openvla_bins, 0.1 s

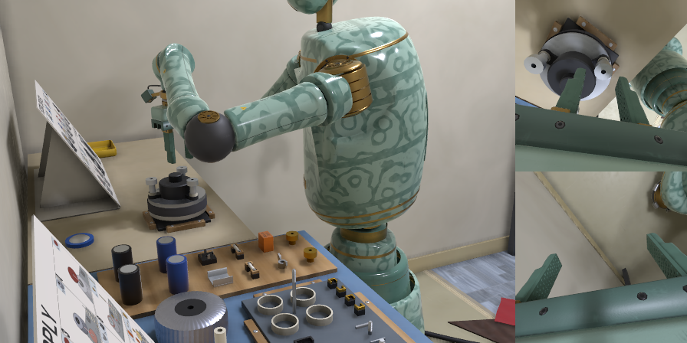R 250 -76 1981, 5 94 33, 0 33 -94, 110. L -178 -37 1286, 3 95 32, 72 -24 65, 40. Base. Camera 1328, -3 -95 -32

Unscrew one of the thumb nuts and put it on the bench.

128 128 128 128 128 128 255 128 132 130 128 128 128 92 128 128 128
